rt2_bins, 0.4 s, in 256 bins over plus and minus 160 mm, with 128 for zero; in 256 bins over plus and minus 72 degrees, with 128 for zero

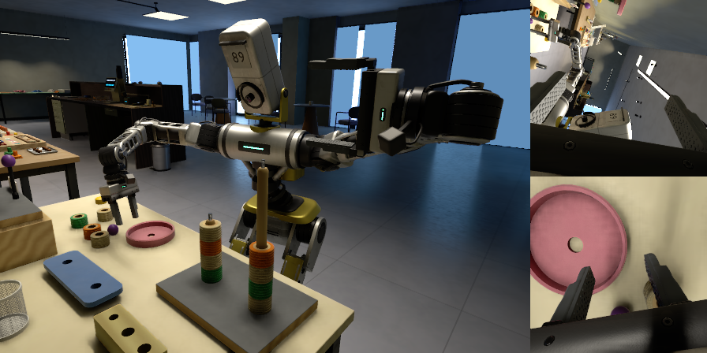R 339 -346 93, -1 21 -98, 100 9 1, 56. L 480 343 499, -1 -100 2, 14 2 99, 110. Base. Camera 972 534 533, -83 -47 -28, -50 87 2

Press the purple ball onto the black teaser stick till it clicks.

0 119 65 110 112 128 128 125 128 128 128 128 128 128 0 128 128 128
